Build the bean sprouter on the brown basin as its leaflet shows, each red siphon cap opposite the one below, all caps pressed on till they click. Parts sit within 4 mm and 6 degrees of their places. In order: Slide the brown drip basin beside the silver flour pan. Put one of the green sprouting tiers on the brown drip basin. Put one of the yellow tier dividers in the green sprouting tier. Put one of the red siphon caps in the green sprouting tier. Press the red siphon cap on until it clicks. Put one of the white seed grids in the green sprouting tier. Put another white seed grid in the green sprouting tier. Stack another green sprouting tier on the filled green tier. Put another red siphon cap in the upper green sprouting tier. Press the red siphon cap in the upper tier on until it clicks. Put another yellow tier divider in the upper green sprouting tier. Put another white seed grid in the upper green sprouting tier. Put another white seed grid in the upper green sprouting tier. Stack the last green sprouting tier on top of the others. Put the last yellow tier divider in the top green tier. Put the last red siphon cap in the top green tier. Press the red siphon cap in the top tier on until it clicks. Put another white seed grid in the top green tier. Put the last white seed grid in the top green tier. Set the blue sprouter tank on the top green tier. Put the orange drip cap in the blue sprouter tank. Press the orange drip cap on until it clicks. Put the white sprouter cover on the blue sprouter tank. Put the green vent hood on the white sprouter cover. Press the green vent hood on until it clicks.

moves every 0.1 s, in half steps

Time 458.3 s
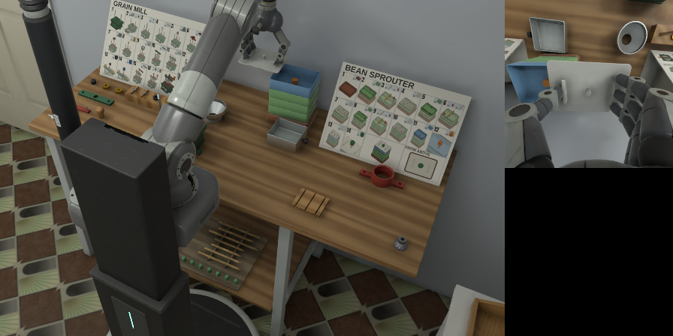C544 R517753646498600501409498541092t500441676i530554678m500556678r470554678e491664552

R616490461
R614498479500498500500
R603508496500498500500
R581520504
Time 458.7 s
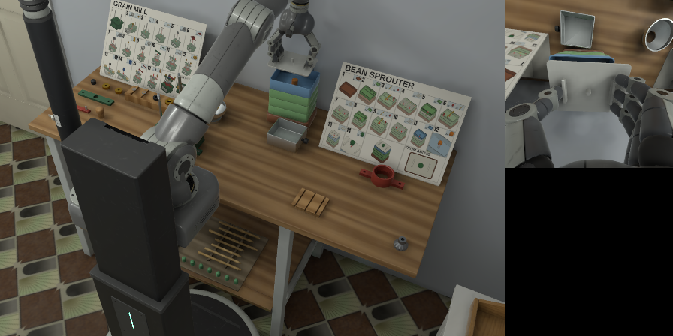C544 R539753642497600501408497539092t500441676i530554678m500556678r470554678e501671552

R552530506498498498500
R526526505
R509512504
R506504501
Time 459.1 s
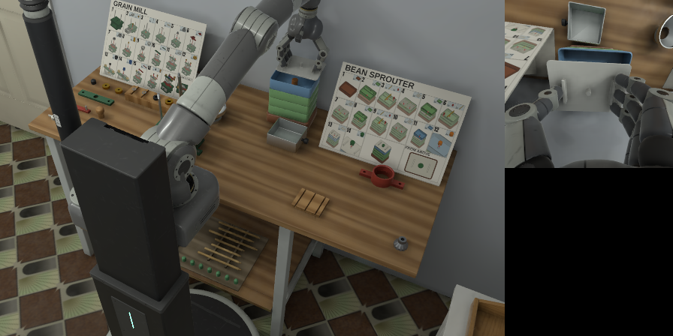C544 R546758643498600501408498539092t500441676i530554678m500556678r470554678e504679555

hold
hold
hold
R493502497
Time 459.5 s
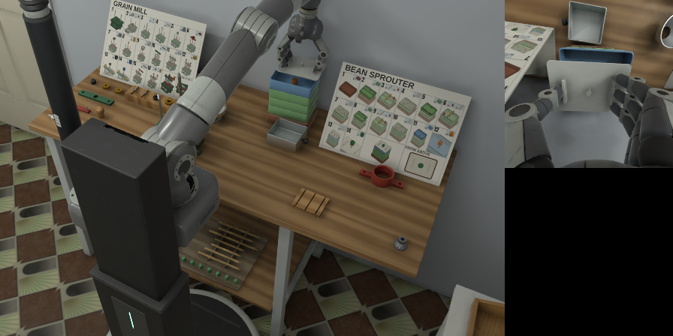C544 R546758643498600501408498539092t500441676i530554678m500556678r470554678e504679555

R487504493
R482506490
R480508488
R482512488
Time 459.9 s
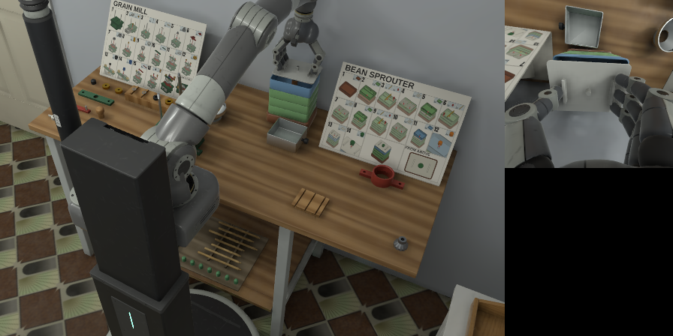C544 R543760641498600501408498539092t500441676i530554678m500556678r470554678e503674552

R487512493500500498500
R493512497
R498508500
R500508500
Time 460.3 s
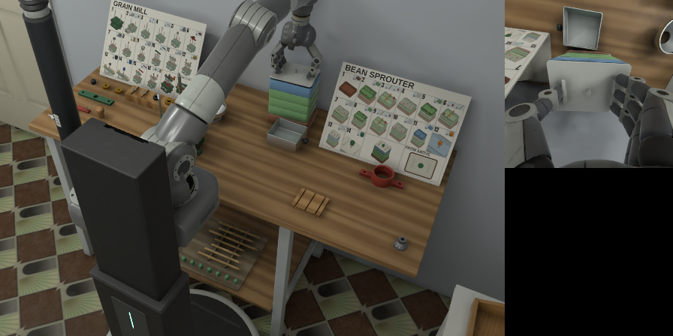C544 R541763640499600501408499539092t500441676i530554678m500556678r470554678e503672551

R500510500
R500510500
R500506500
hold
hold
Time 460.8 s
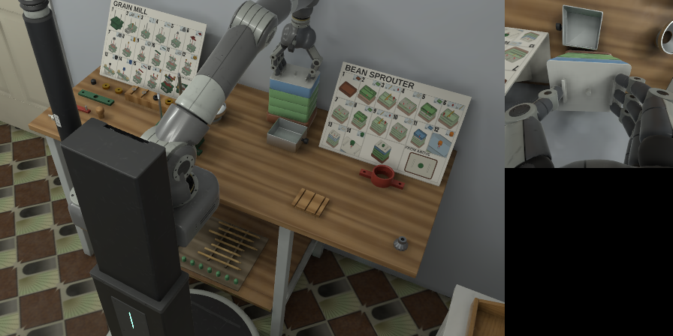C544 R541764640499600501408499539092t500441676i530554678m500556678r470554678e503673552

R500502500t500505500i500497500m500498500r500497500
Rt500501500i500500501m500500501r500499500
Rt500498500i500502500m500502500r500502500
Rt500497500i500503500m500503500r500503500
Rt500496500i500504500m500504500r500504500
Rt500494500i500509500m500507500r500508500
Rt500496500i500509500m500508500
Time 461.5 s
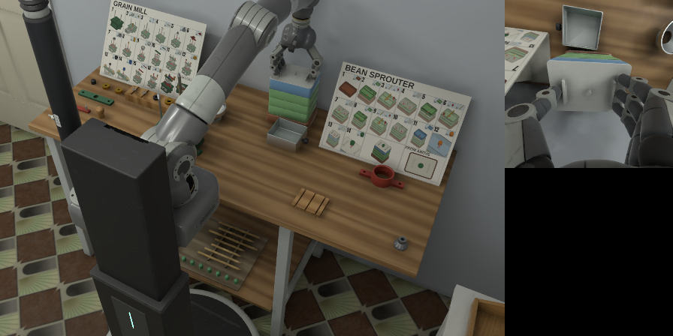C544 R541765640499600501408498539102t500436676i530560679m500561679r470560678e503673552

Ri500509499m500507499
Rm500505499
Ri500502499
R500496500i500498500m500498500
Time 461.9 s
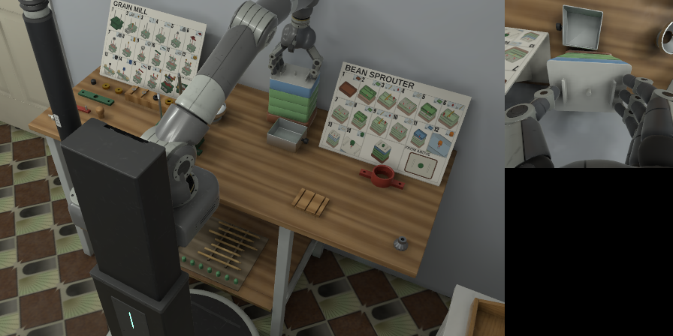C544 R541765640499600501408499539110t500434676i530566678m500567678r470563678e503673552

R500488500m500497500
R500478500
R500470500m500498500
R500466500i500499500
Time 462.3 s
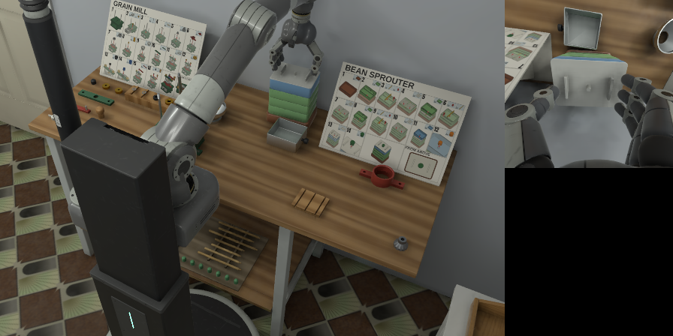C544 R541759640499600501408499539107t500434676i530564678m500564678r470563678e502672551

R500470500
R500478500
hold
hold
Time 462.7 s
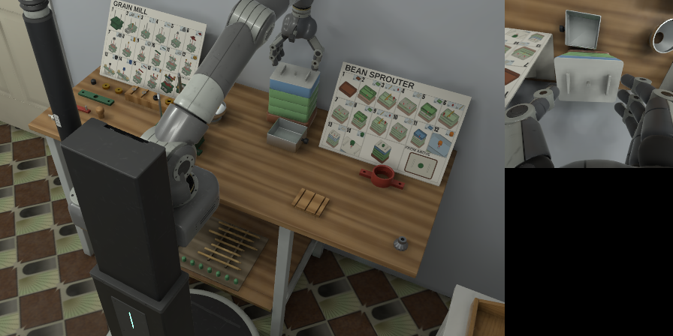C544 R541756640499600501408499539107t500434676i530564678m500564678r470564678e502670551

hold
R490484480500496502500t500508500i500491500m500491500r500492500
R477472459500490502500t500512500i500487500m500488500r500488500
R465480438500484500500i500488500m500488500r500488500e495434440
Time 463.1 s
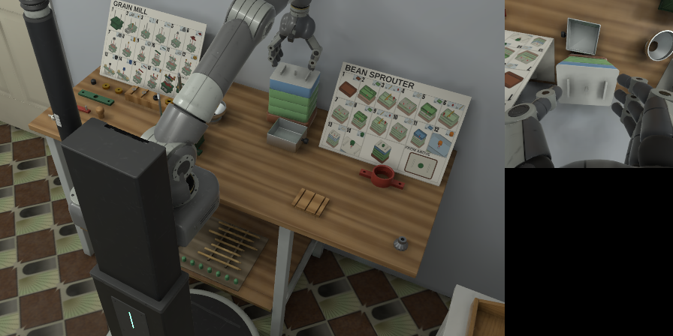C544 R538752634498600501406498534091t500441676i530555678m500555678r470555678e501665547

R455502426500482502500t500508500i500488500m500488500r500488500
R447520418501478504500i500488500m500488500r500488500
R434534410499476504500t500504500i500488500m500488500r500488500
R427540406499474504500t500507500i500488500m500488500r500488500
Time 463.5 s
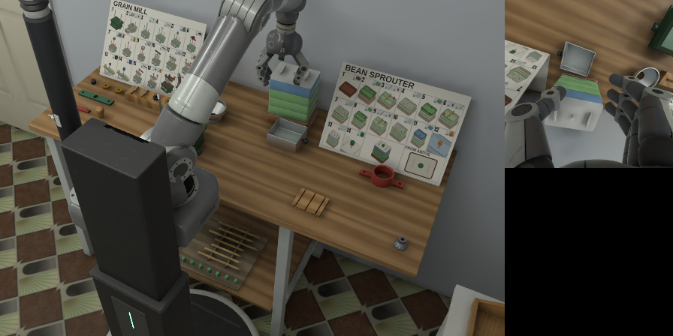C544 R525758615497600501401497517072t500447676i530542678m500542678r470542678e498650531

R420542409499472504500t500511500i500488500m500488500r500488500
R417542413499472504500t500512500i500489500m500489500r500489500
R414542418499472506500t500512500i500495500m500495500r500495500
R409542421499472506500t500512500i500496500m500496500r500496500
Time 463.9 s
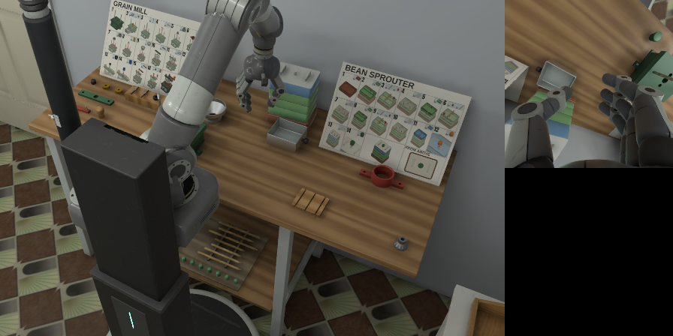C544 R506767596494600500400494495049t500459676i530531678m500531678r470531678e492640520

R406544427497472504500t500504500i500499500m500499500r500499500
R401544432497472504500t500503499i500496500m500496500r500496500
R400542438499472504500t500504500i500499500m500499500r500499500
R397542441499474504500t500504499i500499500m500499500r500498500
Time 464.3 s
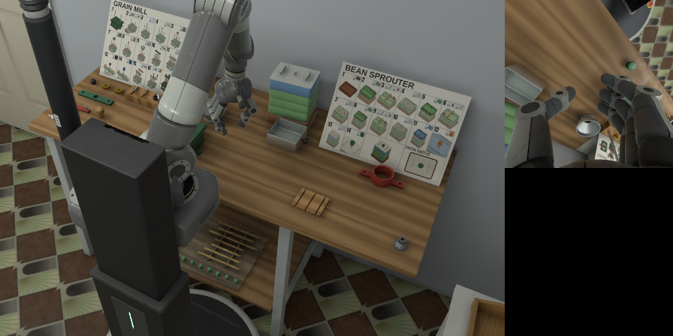C544 R485777581493600498404492473041t500464676i530529678m500529678r470529678e486636515

R393542444497474504500t500510498i500497499m500496499r500496499
R395544453497474504500t500501500i500499500m500499500r500499500
R398546460499474504500t500505499i500497499m500497499r500498499
R411556466499478504500t500499501i500502500m500502500r500502500
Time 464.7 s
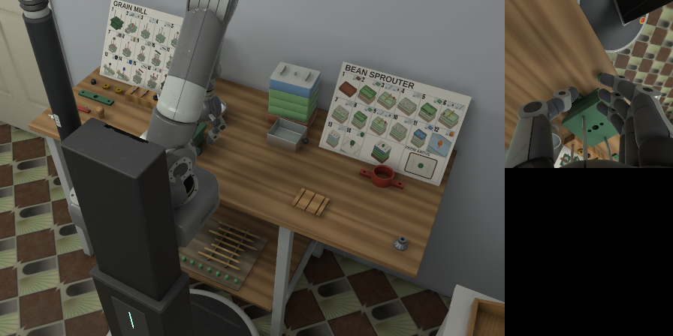C544 R464786571492600496410491457035t500469675i530527677m500527678r470527678e481636519

R429570476499484504500t500500501i500502501
R450572486499488504500m500502501
R469562492
R483540493500498500500
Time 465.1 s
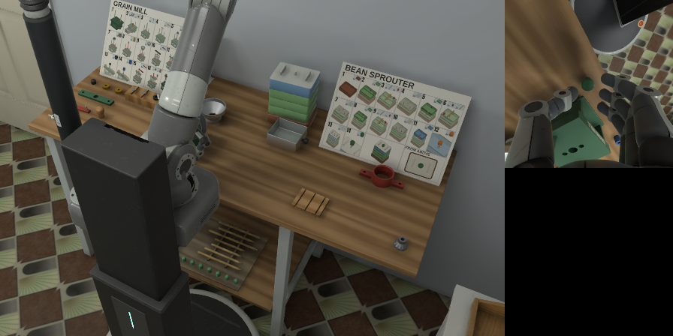C544 R452802567490599494415488449037t500469676i530529678m500529678r470528678e481643535

hold
hold
R502498500
hold
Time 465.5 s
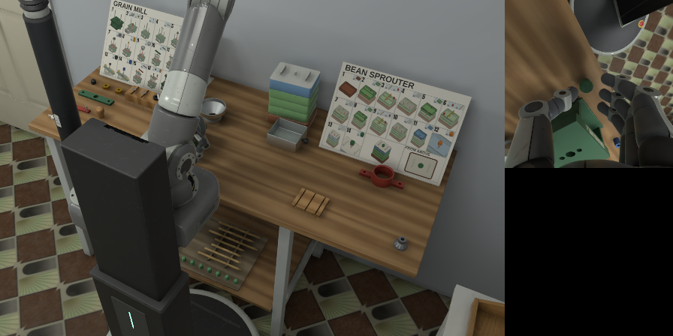C544 R451803567490599494415489449037t500469676i530529678m500529678r470528678e480644537

R500508502
R502520500
R502526500500498500500
R500524500
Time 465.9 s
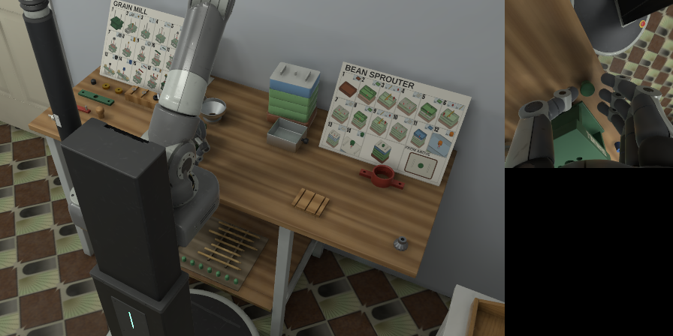C544 R452807567490599494415488448037t500469676i530529678m500529678r470528678e479646540

R500520500
R500516500
R502512500
hold
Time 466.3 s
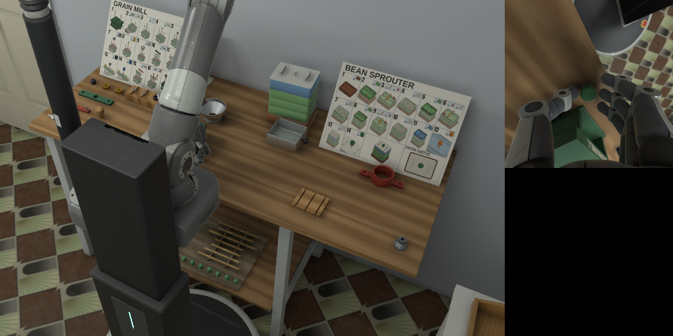C544 R452811567490599494416488448037t500469676i530529678m500529678r470528678e479649544

hold
hold
Rt500505500i500494500m500495500r500496501
hold
Rt500505500m500495500r500496500
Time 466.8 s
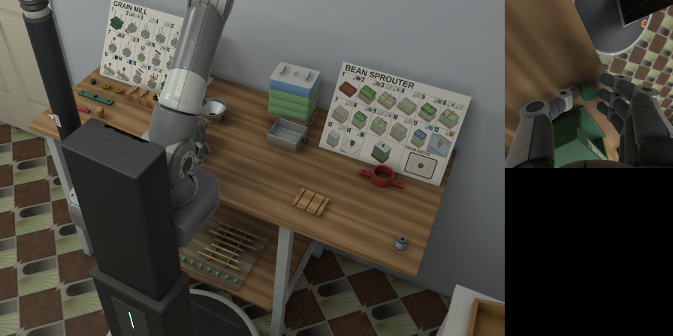C544 R452811567490599494415489448031t500472676i530526678m500526678r470526678e479649544

Ri500498499m500498499r500499499
Rt500505498i500497499m500497499r500497499
Rt500508498i500496499m500495499r500496499
R500488500500500498500t500507498m500496499
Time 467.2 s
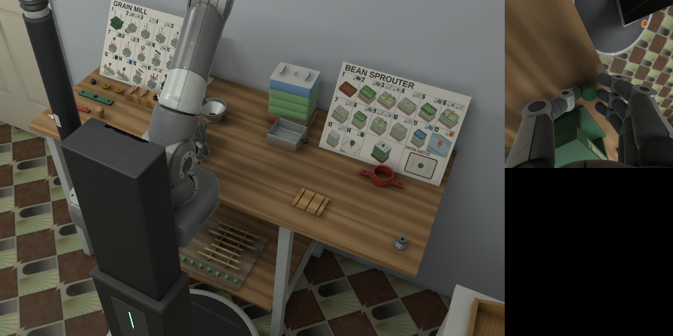C544 R452811567490599494415489448027t500474676i530523678m500524678r470524678e479649544

R500468500503500496500m500495499
R510440502503506496500t500503499e484454444
R526414505500516498500t500502500m500495499e493442413
R540406512500526500500t500501500i500501500m500496499r500501500
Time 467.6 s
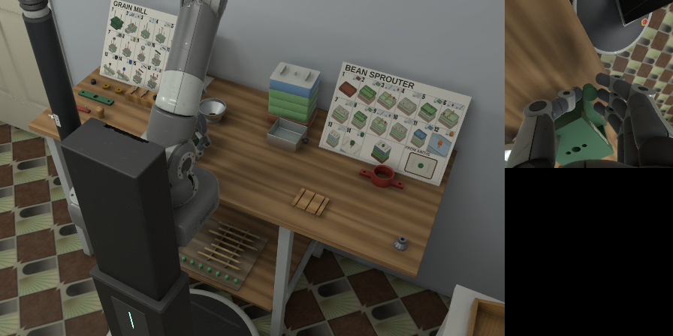C544 R454798568493600496412492453025t500476675i530520677m500525678r470521677e476640532

R552412516500532500500t500500501
R567428523500540502500r500502501
R584448531498552502500
R594460539498560502500i500501501m500498500
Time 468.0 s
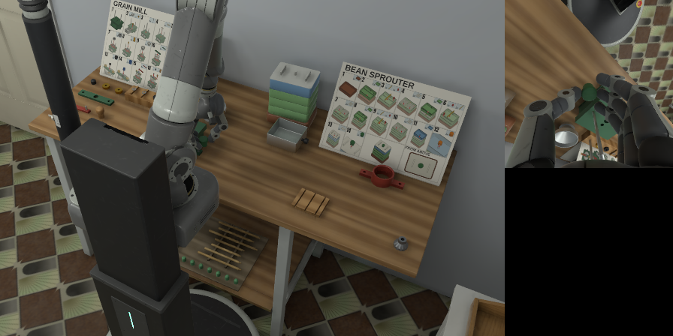C544 R466783572492600499403492477026t500475676i530521677m500524678r470522678e476633516

R597464543500564500500t500501499
R597464547500566500500
R592464549500566500500
R589464554500564500500
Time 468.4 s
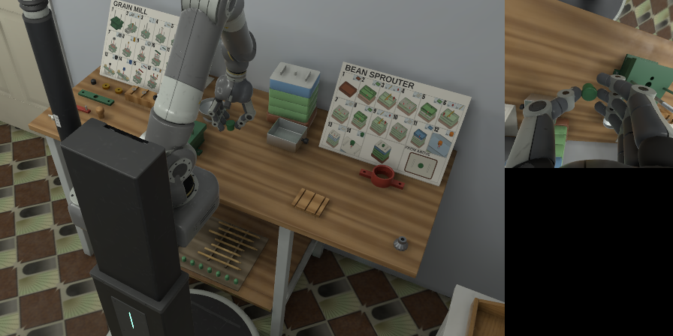C544 R490774583491600503406491532027t500474676i530522678m500524679r470523678e480633515

R587464558500564498500
R584464561498564498500
R581464565500564500500
R578464568500564498500
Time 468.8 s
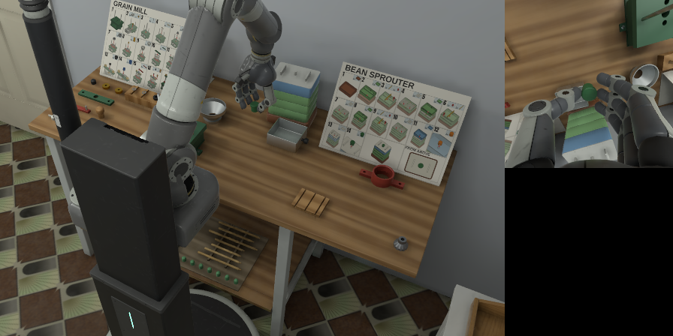C544 R509765597493600506433491574027t500474676i530522678m500524679r470523678e484637520

R576462572500564498500
R571462575500564498500
R568464579500564498500
R566464582502564498500
